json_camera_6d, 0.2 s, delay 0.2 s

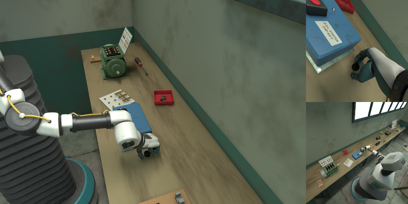R -25 218 925, 1 80 60, 72 -43 55, 41, tips 15 19 124, 24 75 126, 6 75 125, -10 41 66, -21 39 60. Base. Camera 747, -1 -80 -60
{"arm": {"position": [-0.025, 0.218, 0.925], "rotation": [-0.698, -0.428, 0.574, 0.716, -0.426, 0.553], "gripper": 0.041, "thumb": [0.015, 0.019, 0.124], "index": [0.024, 0.075, 0.126], "middle": [0.006, 0.075, 0.125], "ring": [-0.010, 0.041, 0.066], "little": [-0.021, 0.039, 0.060]}, "base": [0.000, 0.000, 0.000]}

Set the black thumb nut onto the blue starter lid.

{"arm": {"position": [-0.025, 0.219, 0.926], "rotation": [-0.697, -0.427, 0.576, 0.717, -0.426, 0.552], "gripper": 0.039, "thumb": [0.015, 0.021, 0.124], "index": [0.024, 0.072, 0.126], "middle": [0.006, 0.072, 0.125], "ring": [-0.010, 0.041, 0.066], "little": [-0.021, 0.039, 0.059]}, "base": [0.000, 0.000, 0.000]}
